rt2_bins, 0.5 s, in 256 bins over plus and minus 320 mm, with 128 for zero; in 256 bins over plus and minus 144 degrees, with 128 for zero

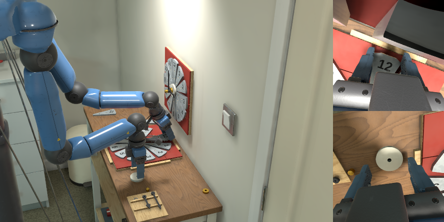R 411 -132 43, 0 0 -100, 0 100 0, 72. L 622 86 48, 41 8 -91, 20 -98 0, 53. Base. Camera 23 -1550 1106, 30 83 -47, 94 -33 1

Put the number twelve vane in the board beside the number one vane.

0 128 128 128 128 128 128 58 129 128 127 128 128 128 134 128 128 128
